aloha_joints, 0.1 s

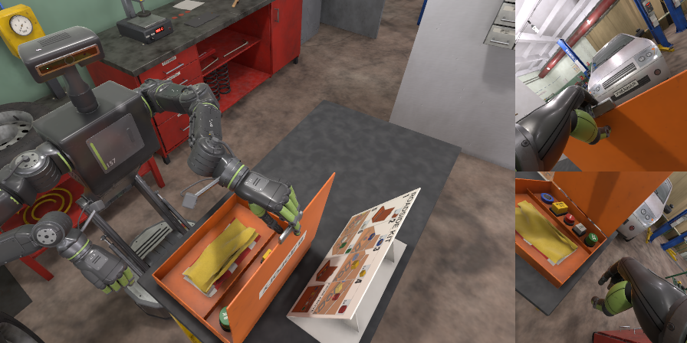R joints 79 79 -71 135 -113 73 -130, 399 -265 163, -1 0 -100, 99 16 -1, 14, tips 15 26 124, 15 68 126, 7 43 74, -10 40 66, -21 39 59. L joints 111 -5 -97 39 53 -61 63, 743 -15 382, 50 6 -86, -86 -11 -51, 16, tips 15 -25 125, 15 -69 125, 6 -43 73, -10 -40 66, -21 -39 59. Torso joints 393. Base. Camera 924 -313 932, -43 53 -73, 81 59 -5
[1.930, -0.095, -1.687, 0.681, 0.924, -1.060, 1.100, 0.16, 0.015, -0.025, 0.125, 0.015, -0.069, 0.125, 0.006, -0.043, 0.073, -0.010, -0.040, 0.066, -0.021, -0.039, 0.059, 1.387, 1.372, -1.247, 2.363, -1.973, 1.268, -2.270, 0.15, 0.015, 0.026, 0.124, 0.015, 0.068, 0.126, 0.007, 0.043, 0.074, -0.010, 0.040, 0.066, -0.021, 0.039, 0.059, 0.393, 0.000, 0.000, 0.000]

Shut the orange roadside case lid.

[1.929, -0.077, -1.691, 0.727, 0.923, -1.077, 1.126, 0.01, 0.015, -0.026, 0.124, 0.016, -0.062, 0.124, 0.006, -0.043, 0.075, -0.010, -0.040, 0.066, -0.021, -0.039, 0.060, 1.392, 1.383, -1.243, 2.382, -1.970, 1.272, -2.263, 0.15, 0.015, 0.026, 0.124, 0.014, 0.068, 0.125, 0.007, 0.043, 0.074, -0.010, 0.041, 0.066, -0.021, 0.039, 0.059, 0.393, -0.027, 0.001, 0.000]
